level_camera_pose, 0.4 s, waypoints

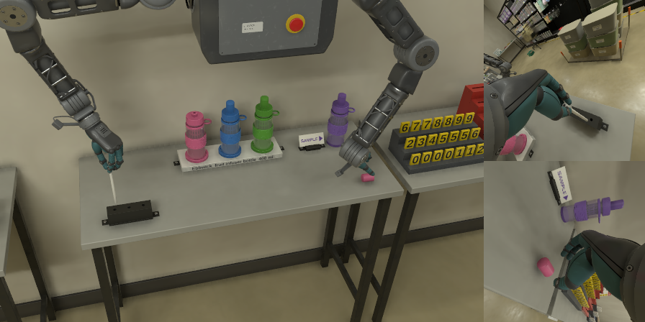R 458 1149 1437, 64 76 13, -20 -1 98, 52, tips 15 13 124, 24 80 125, 6 81 125, -10 40 66. L -381 995 1229, 0 100 0, -89 0 46, 4, tips 15 -35 125, 24 -53 126, 6 -55 126, -10 -41 61. Base. Camera 1213, 1 62 79, 100 -1 0
R614787609564576513480499598052t500500500i500500500m500500500r500500500 L405749557500600500411500546004t500500500i500500500m500500500r500500500 B500500500

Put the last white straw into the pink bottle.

R615787609564576513480499598053r500500499 L426728585500600501410500544000t500494499i500502499m500503499
